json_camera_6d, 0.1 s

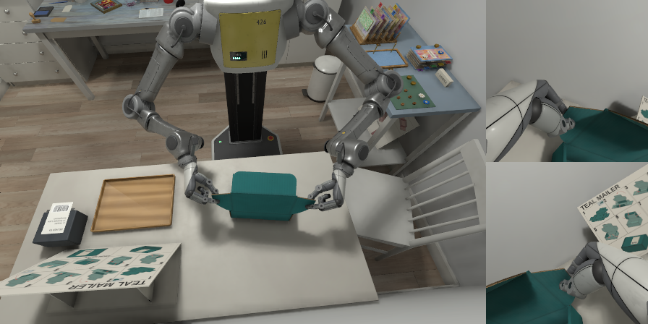R -88 121 756, 83 53 16, -41 78 -47, 0, tips 18 44 134, 18 58 135, 7 47 72, -11 44 64. L 216 137 743, -86 44 26, -28 -83 49, 0, tips 17 -44 134, 18 -58 136, 7 -48 69, -11 -46 61. Base. Camera 873, -1 -52 -86
{"right": {"position": [-0.088, 0.121, 0.756], "rotation": [0.377, -0.325, -0.867, -0.407, 0.783, -0.471], "gripper": 0.000, "thumb": [0.018, 0.044, 0.134], "index": [0.018, 0.058, 0.135], "middle": [0.007, 0.047, 0.072], "ring": [-0.011, 0.044, 0.064]}, "left": {"position": [0.216, 0.137, 0.743], "rotation": [-0.428, -0.349, -0.834, -0.278, -0.827, 0.488], "gripper": 0.000, "thumb": [0.017, -0.044, 0.134], "index": [0.018, -0.058, 0.136], "middle": [0.007, -0.048, 0.069], "ring": [-0.011, -0.046, 0.061]}, "base": [0.000, 0.000, 0.000]}

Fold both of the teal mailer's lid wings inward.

{"right": {"position": [-0.088, 0.121, 0.756], "rotation": [0.377, -0.324, -0.868, -0.407, 0.783, -0.470], "gripper": 0.000, "thumb": [0.020, 0.060, 0.128], "index": [0.020, 0.043, 0.129], "middle": [0.007, 0.047, 0.069], "ring": [-0.011, 0.045, 0.061]}, "left": {"position": [0.217, 0.136, 0.744], "rotation": [-0.428, -0.349, -0.834, -0.278, -0.827, 0.489], "gripper": 0.000, "thumb": [0.018, -0.059, 0.128], "index": [0.021, -0.042, 0.129], "middle": [0.007, -0.048, 0.068], "ring": [-0.011, -0.046, 0.060]}, "base": [0.000, 0.000, 0.000]}
